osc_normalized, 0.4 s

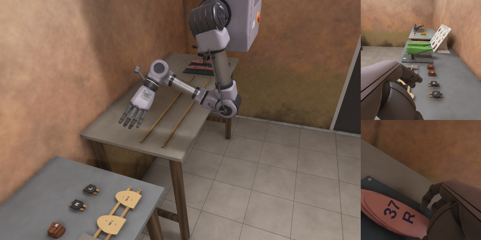R 348 -652 828, 6 -3 -100, -11 -99 2, 30, tips 16 16 108, 24 77 110, 5 44 72, -11 40 64, -27 38 58. L 328 399 1053, 58 21 -79, 27 -96 -5, 96, tips 15 12 123, 26 -105 124, 5 -106 125, -16 -106 122, -40 -102 103. Base. Camera -255 1084 1628, 37 -72 -58, -92 -39 -9

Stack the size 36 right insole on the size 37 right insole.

[-0.001, -0.001, 0.067, 0.000, 0.000, 0.000, 0.38, 0.000, 0.000, 0.000, 0.000, 0.000, 0.000, 0.000, -0.001, 0.007, 0.001, 0.001, 0.007, 0.000, -0.002, 0.007, 0.000, 0.000, 0.000, 0.000, 0.000, 0.000, -1.00, 0.000, 0.000, 0.000, 0.000, 0.000, 0.000, 0.000, 0.000, 0.000, 0.000, 0.000, 0.000, 0.000, 0.000, 0.000, 0.000, 0.000, 0.000]
